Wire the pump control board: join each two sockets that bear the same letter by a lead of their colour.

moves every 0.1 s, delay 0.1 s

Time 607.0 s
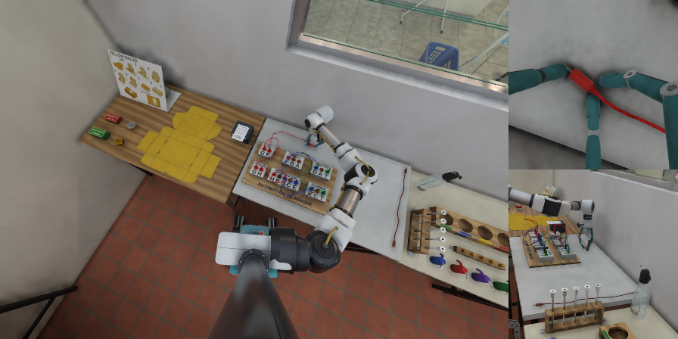C569 R589761402504600498412504547031t500461700i512507700m488507700e608676313

Rt500498500i497499501m504498500
Rt500498500i496498500m505497499
Ri495498499m505497499
Rt500501500i494497499m505497499
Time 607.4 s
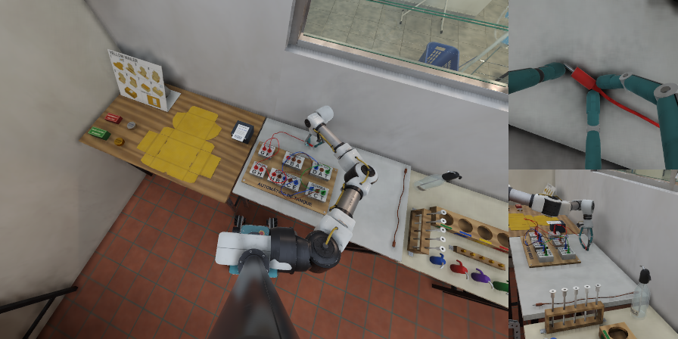C568 R589761402504600498412504547028t500458699i509505701m492504700e608676313

Ri493497498m506498499
Ri492497497m507498498
Rm508499497
Rm508500497
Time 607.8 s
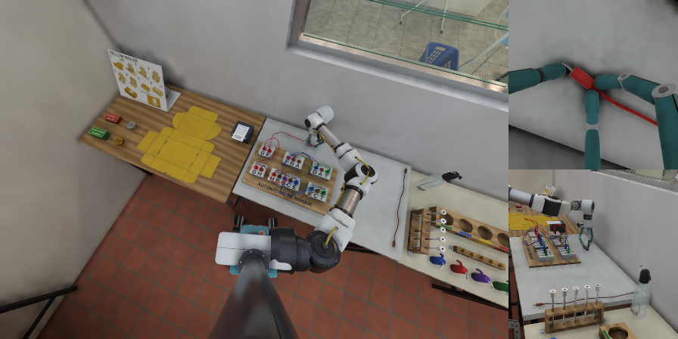C569 R589761402504600498412504547025t500459700i508504700m493503700e608676313

Rm509501497
hold
hold
R499498499497500494500
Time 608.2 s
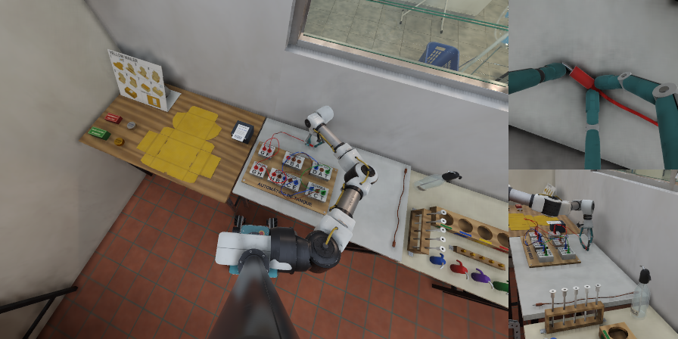C569 R589761402504600498412504547025t500459700i508504700m493503700e608676313

R499498498493500488500
R498498499491500483500
R499498499490500480500
R500498499490500480500
